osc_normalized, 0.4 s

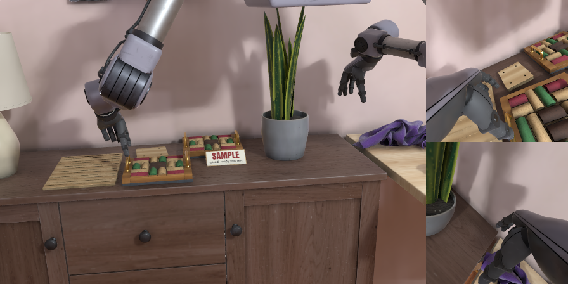R 301 -328 185, 0 1 -100, 100 0 0, 96, tips 15 -12 123, 26 105 124, 5 106 125, -16 106 122, -40 102 103. L 389 388 71, -4 -21 -98, -100 8 2, 60, tips 15 5 124, 25 -96 126, 5 -44 74, -11 -40 66, -27 -37 60. Base. Camera -1003 505 499, 92 -26 -29, -28 -96 -3

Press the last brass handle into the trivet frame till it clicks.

[0.000, 0.000, 0.000, 0.000, 0.000, 0.000, -1.00, 0.000, 0.000, 0.000, 0.000, 0.000, 0.000, 0.000, 0.000, 0.000, 0.000, 0.000, 0.000, 0.000, 0.000, 0.000, 0.001, 0.002, -0.087, 0.007, -0.005, -0.015, -0.05, 0.001, -0.008, 0.001, 0.000, 0.000, 0.000, 0.000, 0.000, 0.000, 0.000, 0.000, 0.000, 0.000, 0.000, 0.000, 0.000, 0.000, 0.000]
